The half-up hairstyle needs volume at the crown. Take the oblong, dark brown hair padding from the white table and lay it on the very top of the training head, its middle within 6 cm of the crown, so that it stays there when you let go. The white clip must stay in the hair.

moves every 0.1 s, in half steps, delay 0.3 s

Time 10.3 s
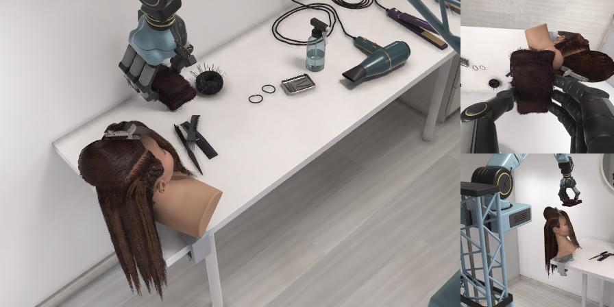C547 R447714507483597520424500435061t500454676i530535678m500538678r470534677e535583434

R482498482500502500500
R465498466
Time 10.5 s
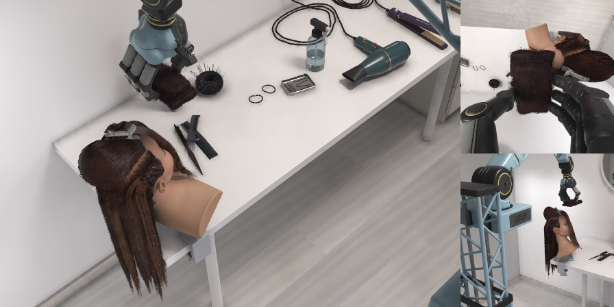C547 R448714508483597520424500435061t500454676i530535678m500538678r470534677e535583434

R446496451500504500500
R434496442500504500500
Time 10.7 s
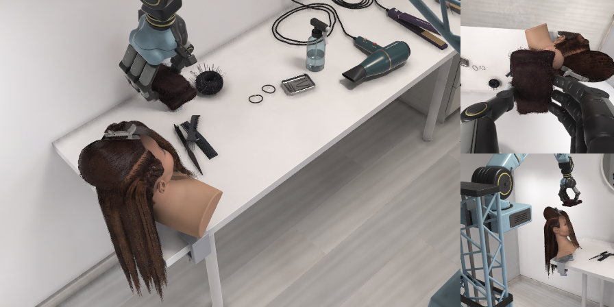C547 R447714507483597520424500435061t500454676i530535678m500538678r470534677e534583433

R428496434500504500500
R426500430500504500500
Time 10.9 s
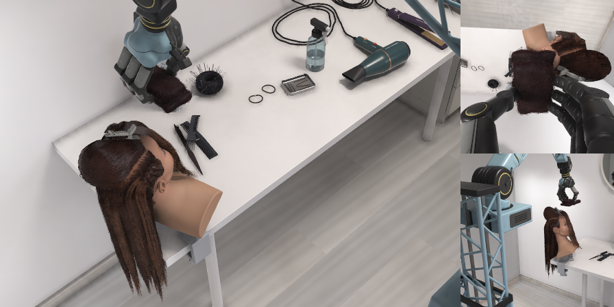C547 R443713503483597520423500436061t500454676i530535678m500538678r470534677e531584430

R423506429500504500500
R424516431500504500500
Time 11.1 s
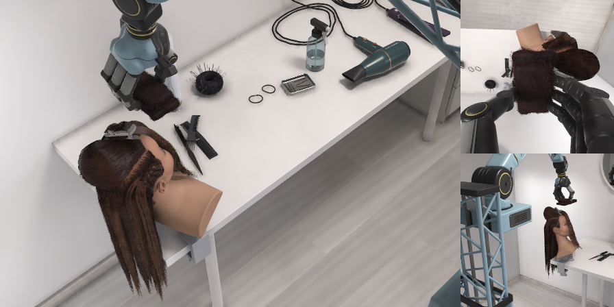C547 R437713498484597520422500437061t500454676i530535678m500538678r470534677e529585428

R435526439500504500500
R450534451
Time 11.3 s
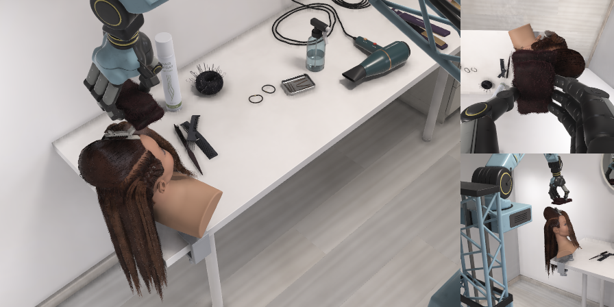C547 R427713489484597520421500439061t500454676i530535678m500538678r470534677e521588421

R468538469
R482540482499500503500
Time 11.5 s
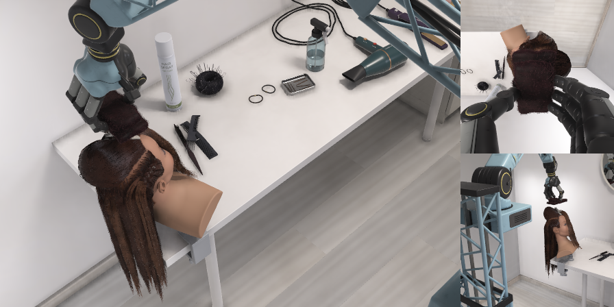C547 R421714484484597520420500440061t500454676i530535678m500538678r470534677e519590419

R492530493
R496520497
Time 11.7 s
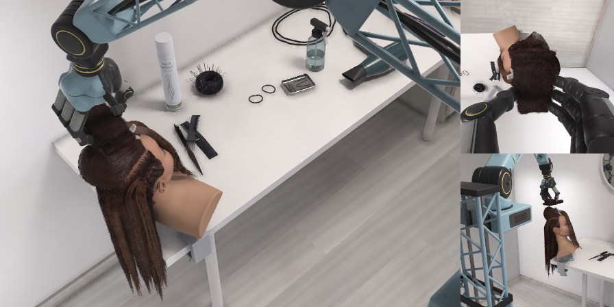C547 R414719477485597520420500440061t500454676i530535678m500538678r470534677e513596416

R500508500
hold
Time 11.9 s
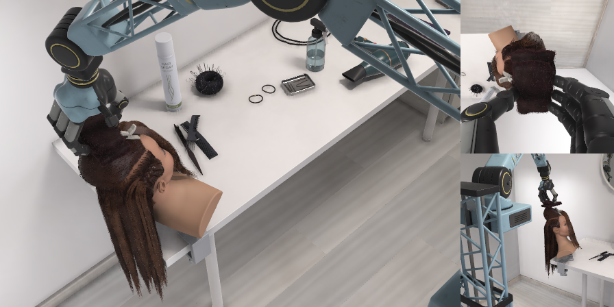C547 R413722476484597520420499441061t500454676i530535678m500538678r470534677e512597416

hold
hold
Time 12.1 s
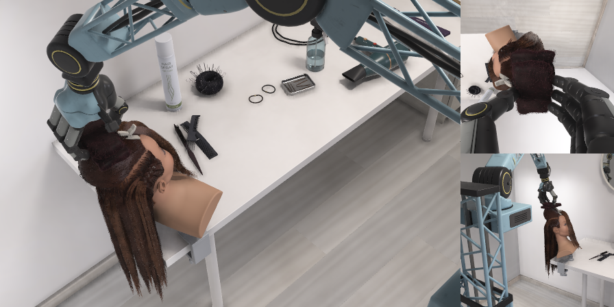C547 R412725476484597520420499441061t500454676i530535678m500538678r470534677e512599416

R500500500
Rt500502500i500501500m500498500r500501501
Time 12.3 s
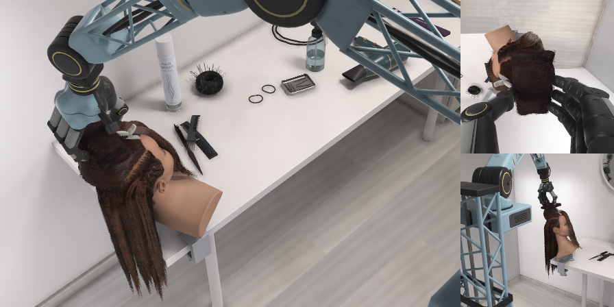C547 R412725476484597520420499441061t500454676i530535678m500538678r470534677e512599416

Rt500499500i500506500m500504500r500507501
Rt500495500i500513500m500510500r500513501
Rt500494500i500513500m500511500r500514500
Rm500509500
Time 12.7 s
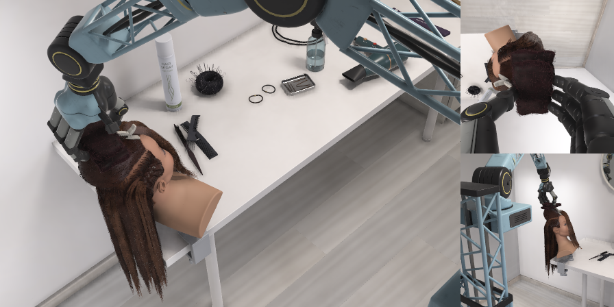C547 R412725476484597520420499441061t500454676i530536678m500538678r470535678e512599416

Rm500505500
Rt500499500m500502500
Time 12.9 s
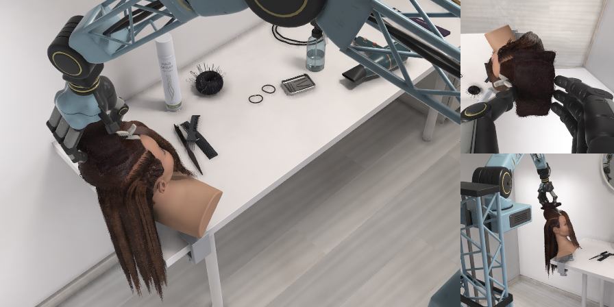C547 R412725476484597520420499441072t500450676i530546678m500546678r470545679e512599416

hold
hold
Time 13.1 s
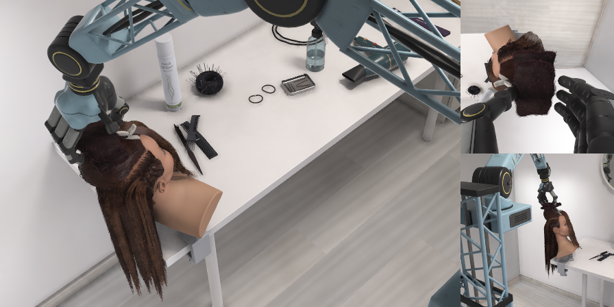C547 R412725476484597520420499441079t500448676i530549678m500550678r470549678e512599416

R500498500
R500496500
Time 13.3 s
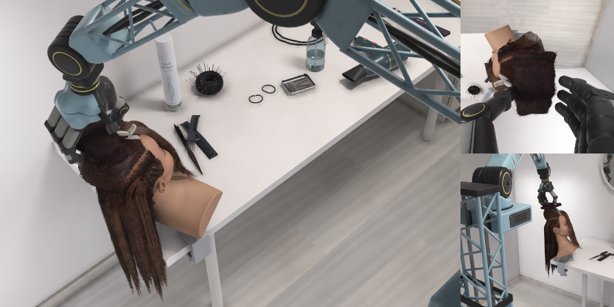C547 R412725476484597520420499441079t500448676i530549678m500550678r470550678e512599416

hold
R502498499
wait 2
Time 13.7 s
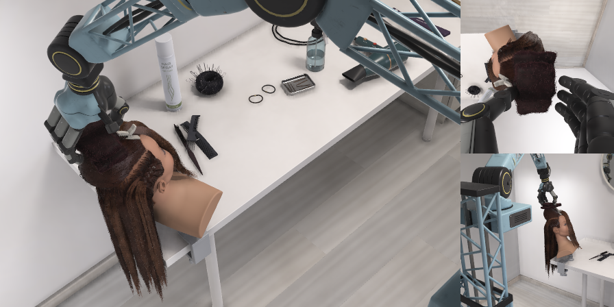C547 R412725476484597520420499441079t500448676i530549678m500550678r470550678e512599416

hold
R501498502t500497500i500504500m500503500r500504500
Rt500493500i500507500m500506500r500507500
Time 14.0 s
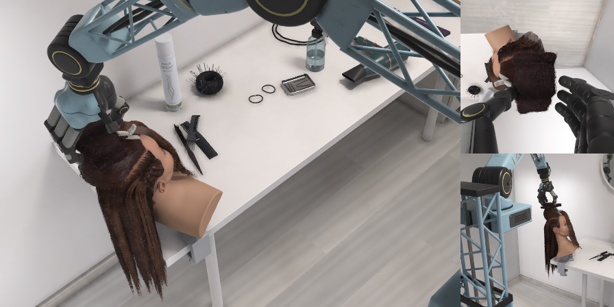C547 R412724476484597520420499441079t500448676i530550678m500550678r470550678e512599416

R500498500t500490500i500510500m500509500r500510500
Rt500488500i500511500m500511500r500511500
Rt500488500i500511500m500512500r500511500
Rt500488500i500511500m500512500r500511500
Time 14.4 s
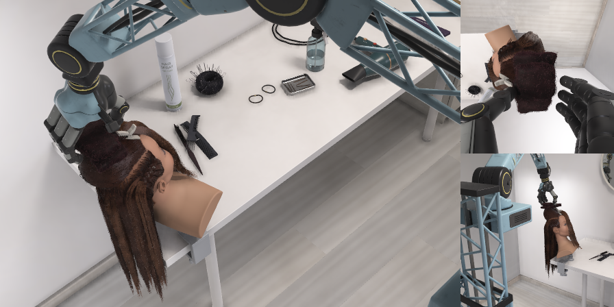C547 R412724476484597520420499440084t500446676i530553678m500553678r470553678e512598416

Rt500487500i500511500m500511500r500511500
Rt500487500i500510500m500510500r500510500
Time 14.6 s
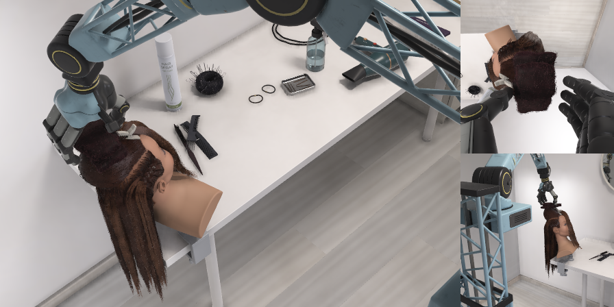C547 R412724476484597520420499441097t500439676i530559678m500559678r470559678e512598416

Rt500491500
Rt500496500
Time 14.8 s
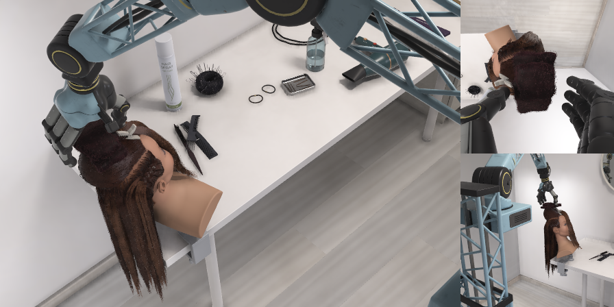C547 R412724476484597520420499441115t500430676i530568678m500569679r470568678e512598416

hold
Rt500501500
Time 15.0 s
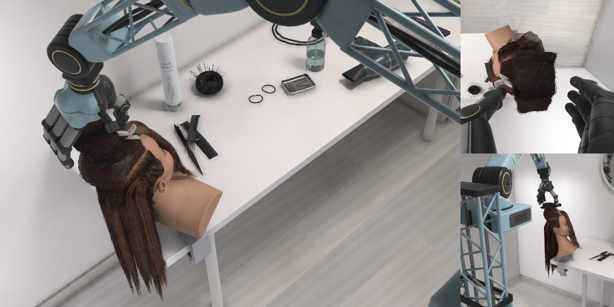C547 R412724476484597520420499441126t500425676i530573678m500574679r470573679e512598416

R503498501
R503494501
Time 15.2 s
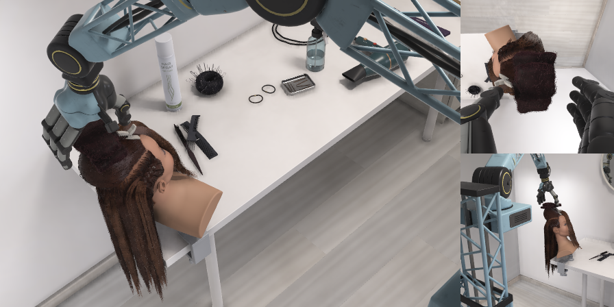C547 R412724476484597520420499441132t500421676i530576678m500576679r470576679e512598416

R503488501
R504482498
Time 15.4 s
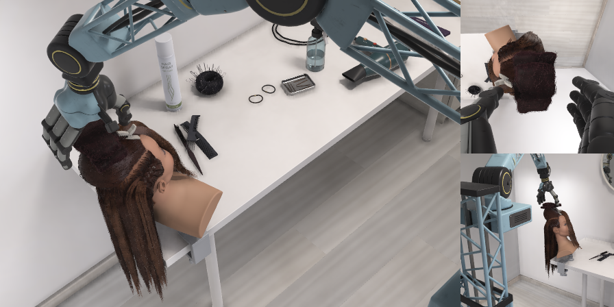C547 R412724476484597520420499441132t500421676i530576678m500576679r470576679e512598416

R509468495
R515448490
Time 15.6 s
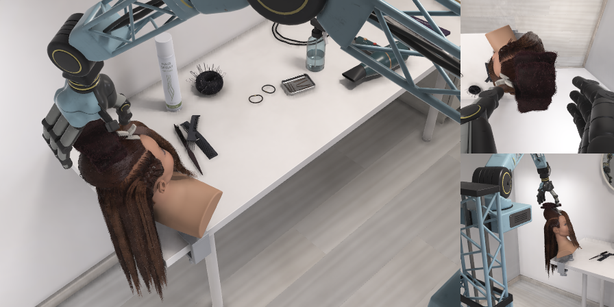C547 R413723476484597520420499440132t500421676i530576678m500576679r470576679e512598416

R524424481
R534410469
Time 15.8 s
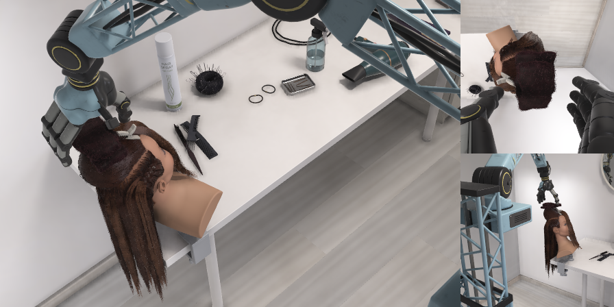C547 R413720475484597520420499440132t500422676i530576678m500576679r470576679e513595415

R539408462
R539414457e538424460
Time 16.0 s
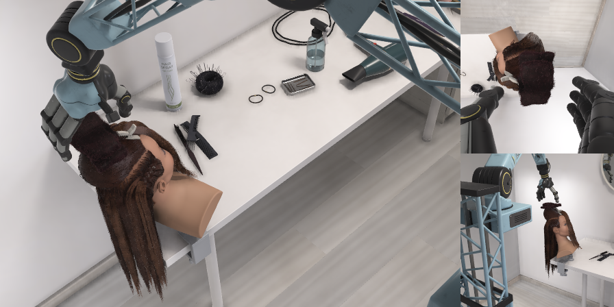C547 R416713474483597520420499441132t500422676i530576678m500576679r470576679e516589414

R534430460
R527444466
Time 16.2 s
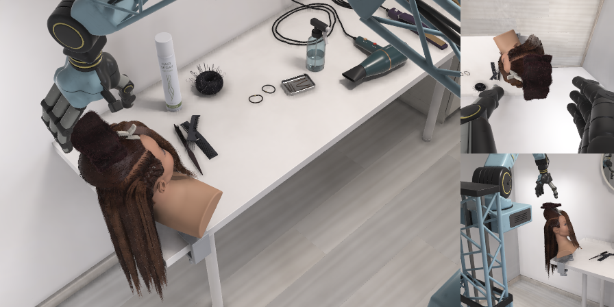C547 R420703470483596520420498440132t500422676i530576678m500576679r470576678e521579410

R520464478
R509484491
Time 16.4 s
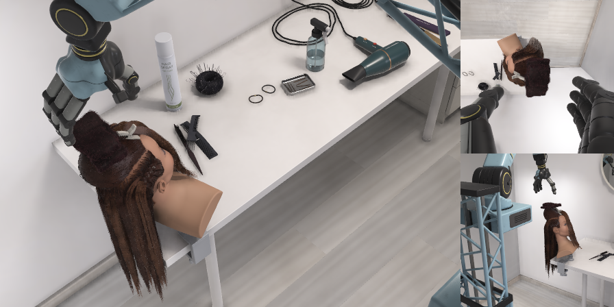C547 R423695465483596520420498440132t500422676i530576678m500576679r470576678e525572406

hold
hold
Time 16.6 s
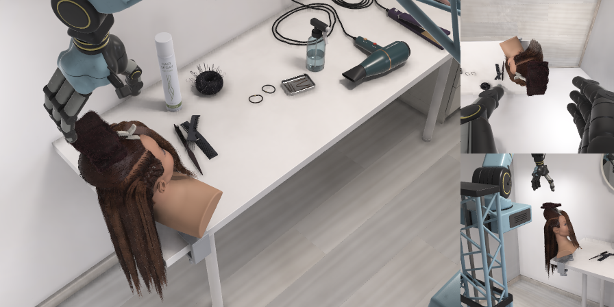C547 R426691463483596520420498440132t500422676i530576678m500577679r470576678e528568404

hold
hold
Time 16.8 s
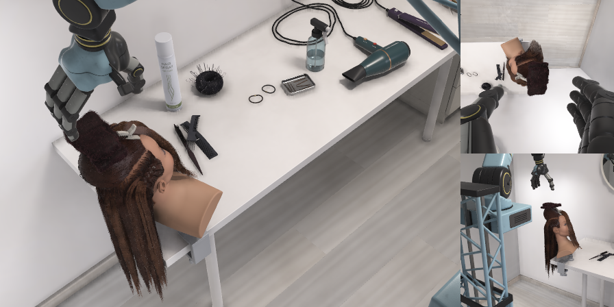C547 R426690463483597520420498441132t500422676i530576678m500577679r470576678e528568404

hold
hold
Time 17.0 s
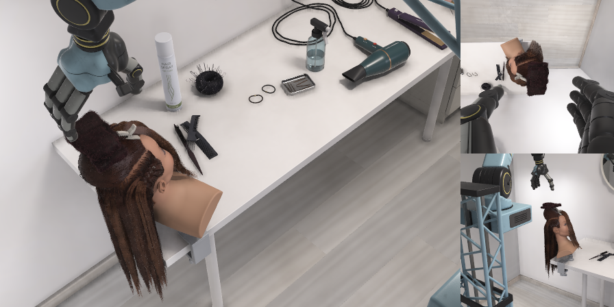C547 R426691463484597520420499441132t500422676i530576678m500577679r470576678e528568404

hold
hold
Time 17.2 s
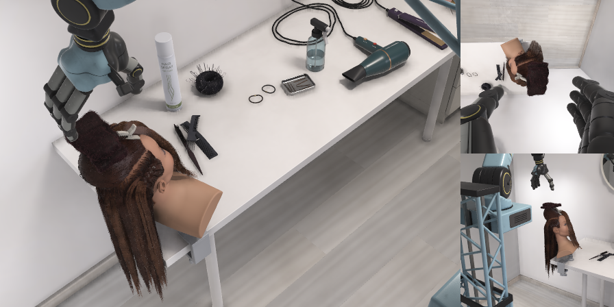C547 R426691463484597520420499441132t500422676i530576678m500577679r470576678e528568404

hold
hold
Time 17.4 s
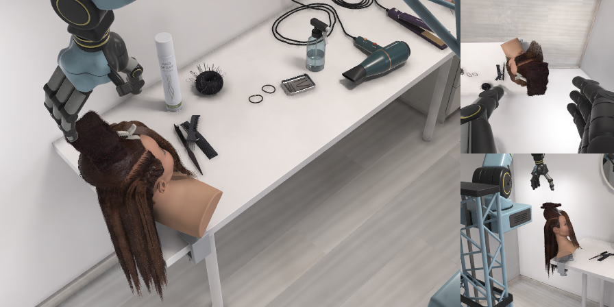C547 R426691463484597520420499441132t500422676i530576678m500577679r470576678e528568404

hold
hold
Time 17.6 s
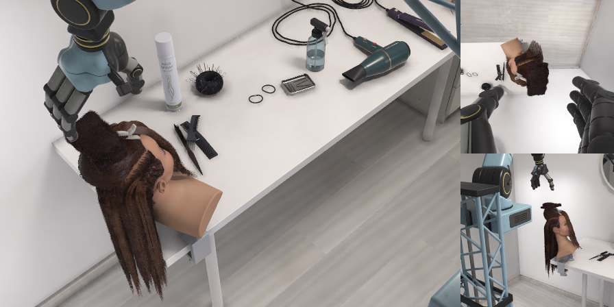C547 R426691463484597520420499441132t500422676i530576678m500577679r470576678e528568404

hold
hold
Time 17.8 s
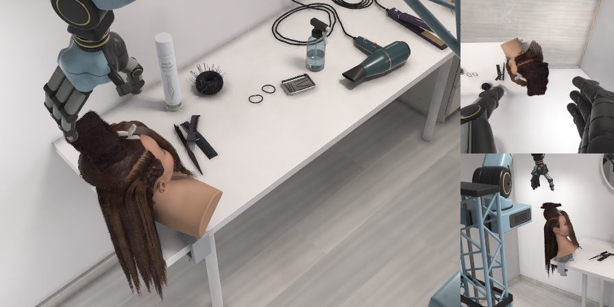C547 R426691463484597520420499441132t500422676i530576678m500577679r470576678e528568404

done
